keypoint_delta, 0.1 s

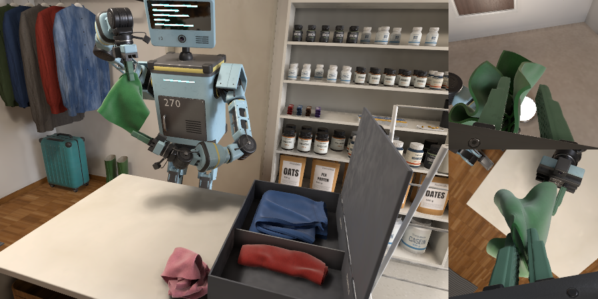R -356 144 1155, 9 99 6, 60 -1 -80, 11. L -336 354 1106, -88 -47 2, 7 -19 -98, 31. Base. Camera 1467, 1 35 94, 100 -4 0

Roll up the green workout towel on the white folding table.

R500500500502500496497500504 L482489501498502505499501496
